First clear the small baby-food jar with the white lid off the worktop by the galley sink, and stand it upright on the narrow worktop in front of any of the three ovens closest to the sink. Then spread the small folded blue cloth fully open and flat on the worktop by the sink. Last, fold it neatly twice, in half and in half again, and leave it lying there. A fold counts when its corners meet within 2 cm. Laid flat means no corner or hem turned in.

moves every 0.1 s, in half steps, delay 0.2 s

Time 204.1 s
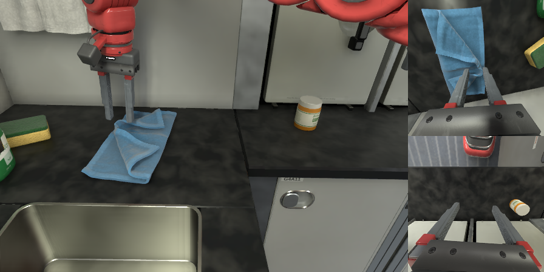C532 R613540380500600500400500509080e641479339 L459565376492600505401492508032e503491340

L597458476488452487500
L591472477488454487500e551478513
L575482480489462489500e541470512
L556488485492474492500e532472510
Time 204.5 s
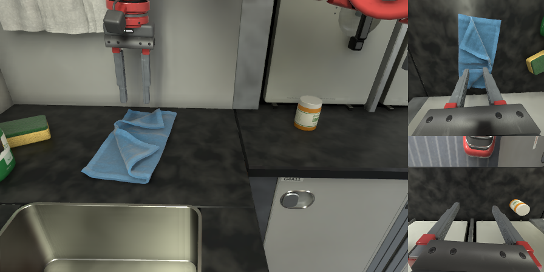C532 R614540380500600500400500509080e641479340 L473556372498600499401498484032e512488341

L534492489
hold
hold
hold
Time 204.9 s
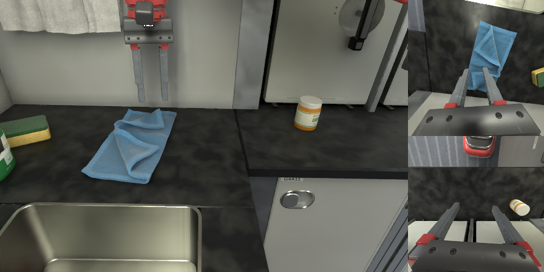C532 R613540380500600500400500509080e641478339 L478555371501600497403500475032e516485342

hold
L502506491500494500496
L501518481498490501500
L501538465496480499500
L498558449496472499500
